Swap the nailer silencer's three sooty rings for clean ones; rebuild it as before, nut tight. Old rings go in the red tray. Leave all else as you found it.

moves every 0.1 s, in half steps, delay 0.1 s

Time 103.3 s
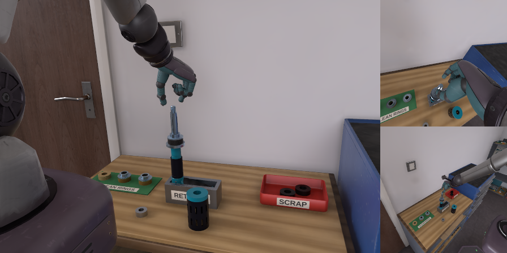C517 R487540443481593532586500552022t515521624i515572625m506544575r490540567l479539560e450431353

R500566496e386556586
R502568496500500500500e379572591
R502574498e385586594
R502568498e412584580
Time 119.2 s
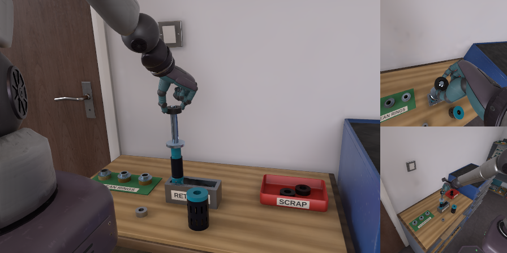C517 R488543443481593532586500552023t515521624i515572625m507545563r490542556l478542551e434437361

R524450496500496500500e481498492
R556466497500492500500e526496502
R591496498500488500500e574500523
R614530501500484500500
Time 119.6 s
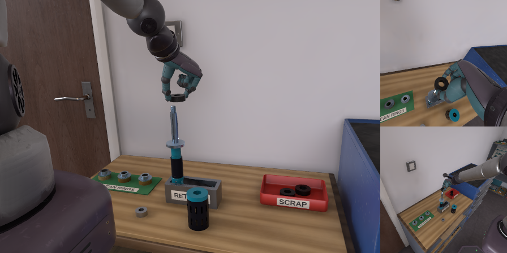C517 R492536443480593531584500554023t515521624i515572625m507545562r490542556l478542551e430436359

R626556502500484500500
R626572502502482500500
R625580499502482500500
R623584499502482500500
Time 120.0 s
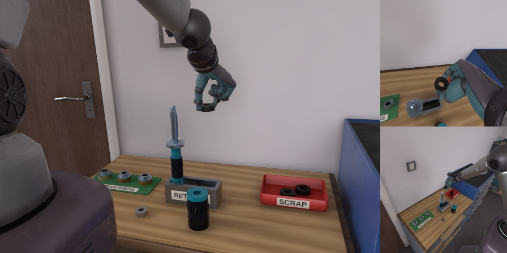C517 R514547443476593529578500563023t515521624i515572625m507545562r490542556l478542551e452443371

R619588499502484500500
R614594501500484500500
R610598500500484500500
R606602500500482500500
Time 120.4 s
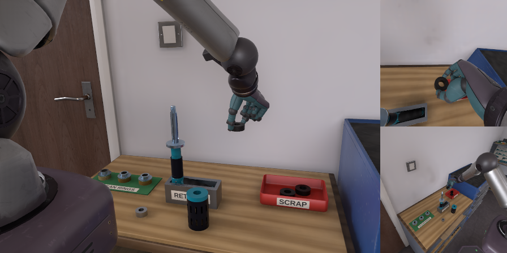C517 R531560444474593526572500569023t515521624i515572625m507545562r490542556l478542551e465453379

R602606499502482500500
R595610499502484498500
R582616500502488498500e589624516
R562612500502492498500e571616511
